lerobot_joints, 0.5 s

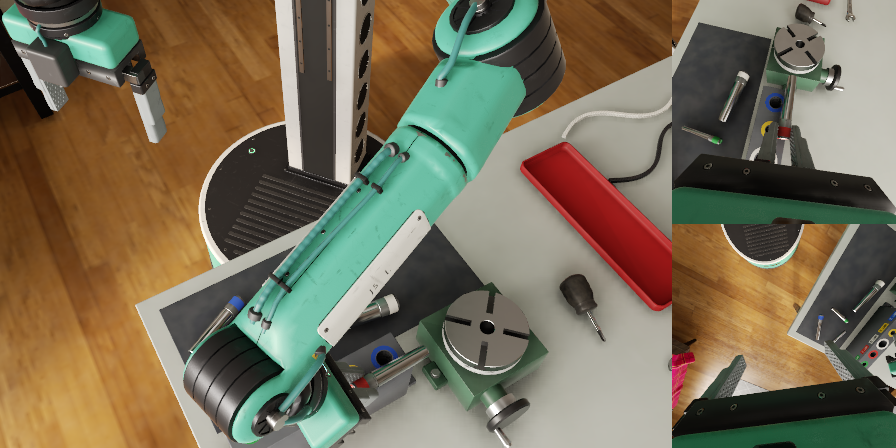R joints 106 11 -89 84 -75 95 -106, 577 44 292, 0 0 -100, 0 100 0, 110. L joints 96 26 -121 51 103 -106 -16, 685 372 105, -46 34 -82, 60 80 0, 17. Torso joints 649. Camera 937 444 785, -53 -21 -82, -37 93 0
{"right_j1.pos": 105.9, "right_j2.pos": 10.8, "right_j3.pos": -89.4, "right_j4.pos": 84.2, "right_j5.pos": -75.0, "right_j6.pos": 95.1, "right_j7.pos": -105.8, "right_grip.pos": 100, "left_j1.pos": 96.3, "left_j2.pos": 25.5, "left_j3.pos": -121.1, "left_j4.pos": 51.3, "left_j5.pos": 103.4, "left_j6.pos": -105.6, "left_j7.pos": -15.8, "left_grip.pos": 16, "t1.pos": 648.6}

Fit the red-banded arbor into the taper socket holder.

{"right_j1.pos": 105.9, "right_j2.pos": 10.8, "right_j3.pos": -89.4, "right_j4.pos": 84.2, "right_j5.pos": -75.0, "right_j6.pos": 95.1, "right_j7.pos": -105.8, "right_grip.pos": 100, "left_j1.pos": 104.5, "left_j2.pos": 29.7, "left_j3.pos": -118.7, "left_j4.pos": 58.3, "left_j5.pos": 105.2, "left_j6.pos": -105.5, "left_j7.pos": -10.8, "left_grip.pos": 0, "t1.pos": 648.3}
